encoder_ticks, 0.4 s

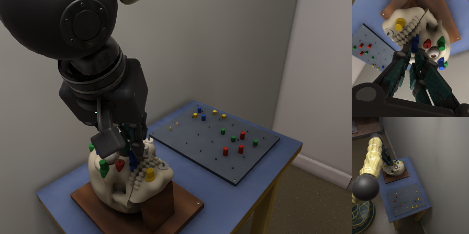R joints 137 5 69 115 -67 -80 137, 541 133 179, 32 -29 -90, 67 74 0, 10. Torso joints 460. Camera 240 244 414, 71 -46 -54, -57 -82 -5
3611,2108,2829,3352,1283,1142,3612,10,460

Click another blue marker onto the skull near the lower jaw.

3601,2105,2824,3356,1271,1147,3620,0,460
